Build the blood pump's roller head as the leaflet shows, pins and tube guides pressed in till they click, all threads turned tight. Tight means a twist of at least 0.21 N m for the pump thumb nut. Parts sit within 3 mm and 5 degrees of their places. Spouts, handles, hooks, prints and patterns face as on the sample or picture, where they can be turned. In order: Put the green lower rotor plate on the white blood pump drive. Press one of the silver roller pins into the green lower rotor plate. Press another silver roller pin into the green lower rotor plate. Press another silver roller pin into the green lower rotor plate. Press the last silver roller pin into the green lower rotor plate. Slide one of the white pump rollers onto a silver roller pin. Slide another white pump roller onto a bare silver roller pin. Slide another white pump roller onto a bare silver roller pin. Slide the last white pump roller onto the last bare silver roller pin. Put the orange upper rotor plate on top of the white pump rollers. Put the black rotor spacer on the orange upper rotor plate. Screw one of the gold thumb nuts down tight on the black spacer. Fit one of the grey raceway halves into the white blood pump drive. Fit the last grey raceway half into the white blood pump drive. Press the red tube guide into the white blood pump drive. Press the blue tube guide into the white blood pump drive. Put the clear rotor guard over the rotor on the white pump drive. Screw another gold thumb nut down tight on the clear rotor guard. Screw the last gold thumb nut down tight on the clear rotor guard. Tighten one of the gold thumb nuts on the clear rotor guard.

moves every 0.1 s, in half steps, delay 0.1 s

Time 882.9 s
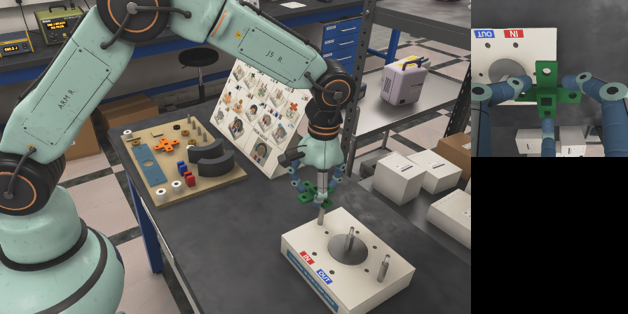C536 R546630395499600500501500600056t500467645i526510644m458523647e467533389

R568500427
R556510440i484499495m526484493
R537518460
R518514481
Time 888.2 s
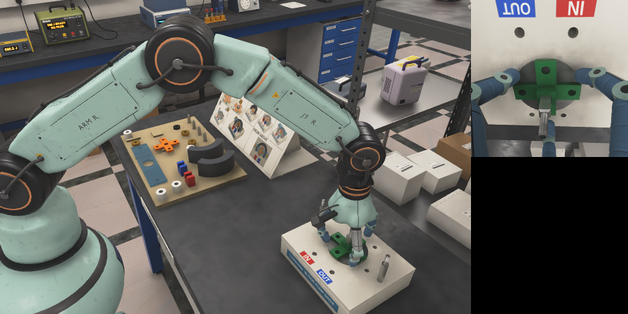C536 R559654383506600500500500600093t500450646i546525646m448530647e481548384

R500498500i496499500m508496499
Ri494496501m506497500
hold
hold
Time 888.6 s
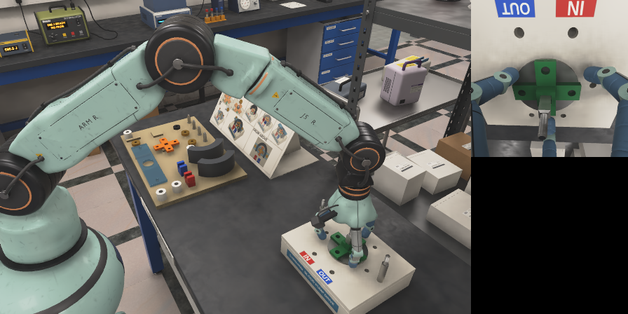C536 R559654383506600500500500600086t500450647i545527646m456526646e481548384

Ri499499500
R500498500
hold
R500482500
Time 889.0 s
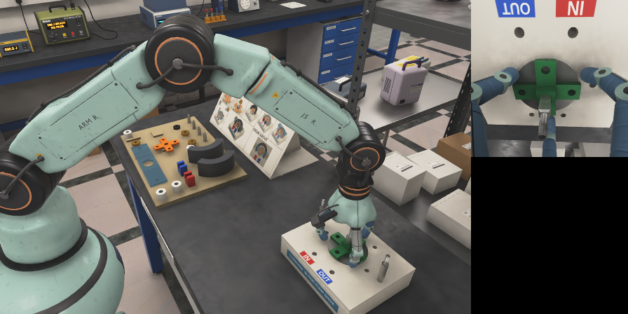C536 R559654383506600500500500600085t500450647i544525647m456525647e480548384

R499458501
R491434513
R481422529t500502500i498499500m502499500
R466430548500500503500t500512500i490494500m510494500
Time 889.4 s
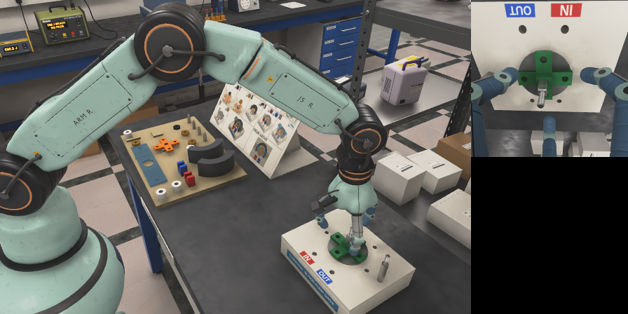C536 R557641386507600500500500600084t500450647i543525647m457525647e475540385

R452448567i490494500
R445470580t500512500i490494500m511494500
R442490586t500513500i489494500m511494500
R441504587500498503500t500513500i489494500m511494500
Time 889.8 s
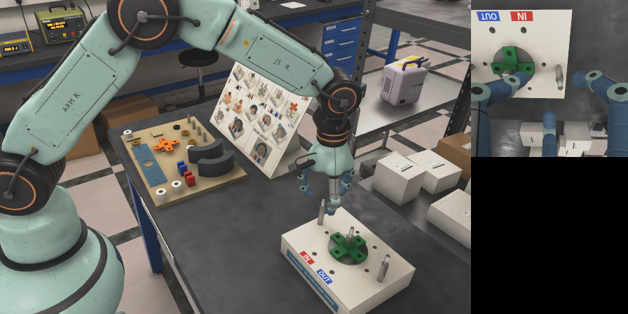C536 R545634403506600500500500600056t500465647i532518647m469518647e466532393

R441510587t500513500i489494500m511494500
R440514586t500507500i489493500m511493500
R438516587t500506500i495497500m505497500
R441514584t500504499i495497499m505497499
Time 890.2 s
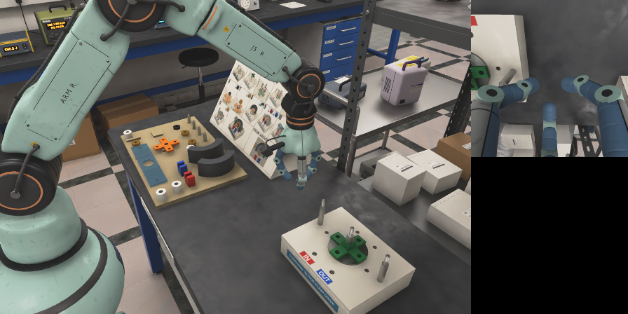C536 R532636422505600499499501600029t500477647i520511647m481511647e459528401

R441514584502500504500t500505498i496498498m505497498
R441514587t500502500i499499500m502499500
R442514586t500504499i495497498m505497498
R441514584t500509496i489493494m511494494
